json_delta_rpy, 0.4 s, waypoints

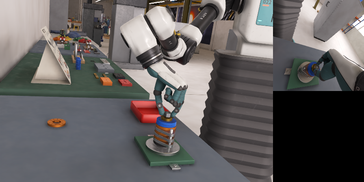R 510 -315 118, 1 0 -100, -3 100 0, 6, tips 16 32 124, 16 62 125, 7 45 63, -10 42 56, -22 41 51. Base. Camera 1173 -292 333, -95 -17 -25, -20 97 11

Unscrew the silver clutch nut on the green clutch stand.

{"arm": {"position": {"x": -0.5, "y": -0.3, "z": -0.5}, "rotation": {"roll": -0.2, "pitch": 0.4, "yaw": 1.5}, "grip": 0.12, "thumb": {"thumb_x": -0.1, "thumb_y": -4.2, "thumb_z": 0.1}, "index": {"index_x": -0.2, "index_y": 4.4, "index_z": 0.1}, "middle": {"middle_x": 0.0, "middle_y": -0.5, "middle_z": 0.3}, "ring": {"ring_x": 0.0, "ring_y": -0.7, "ring_z": 0.2}, "little": {"little_x": 0.1, "little_y": -0.8, "little_z": 1.2}}}
